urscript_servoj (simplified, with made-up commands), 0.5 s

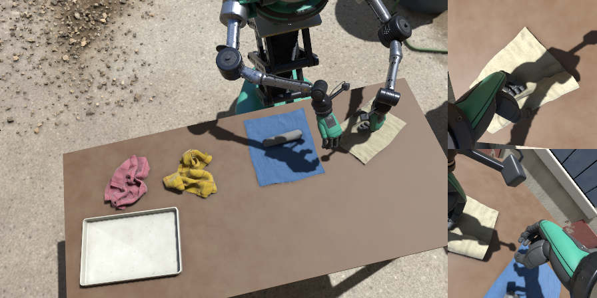R joints 85 25 -79 85 51 -68 48, 616 -16 905, 0 0 -100, 97 25 -1, 24, tips 15 27 124, 21 66 125, 4 66 125, -13 67 122, -27 69 109. L joints 66 28 -54 73 59 -100 60, 542 147 831, -57 -28 -77, -69 -34 64, 43, tips 15 -17 125, 21 -75 125, 4 -75 125, -13 -75 122, -27 -77 109. Torso joints 226. Base. Camera 1146 -445 2154, -42 3 -91, 21 97 -7
right: servoj([1.4827, 0.4386, -1.3806, 1.4817, 0.8879, -1.1876, 0.8390])
right: rq_move(192)
right: set_thumb([0.015, 0.027, 0.124])
right: set_index([0.021, 0.066, 0.125])
right: set_middle([0.004, 0.066, 0.125])
right: set_ring([-0.013, 0.067, 0.122])
right: set_little([-0.027, 0.069, 0.109])
left: servoj([1.1540, 0.4926, -0.9365, 1.2790, 1.0371, -1.7469, 1.0418])
left: rq_move(140)
left: set_thumb([0.015, -0.017, 0.125])
left: set_index([0.021, -0.075, 0.125])
left: set_middle([0.004, -0.075, 0.125])
left: set_ring([-0.013, -0.075, 0.122])
left: set_little([-0.027, -0.077, 0.109])
set_torso([0.226])
set_base([0.000, 0.000, 0.0000])

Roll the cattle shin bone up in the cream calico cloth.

right: servoj([1.4822, 0.4381, -1.3809, 1.4808, 0.8877, -1.1871, 0.8388])
right: rq_move(191)
right: set_index([0.021, 0.067, 0.125])
right: set_middle([0.004, 0.067, 0.126])
right: set_little([-0.028, 0.069, 0.110])
left: servoj([1.1341, 0.5220, -0.9377, 1.3648, 1.0118, -1.7394, 1.0857])
left: rq_move(143)
left: set_thumb([0.015, -0.019, 0.125])
left: set_ring([-0.013, -0.076, 0.122])
left: set_little([-0.028, -0.077, 0.110])
set_base([0.000, 0.000, 0.0001])
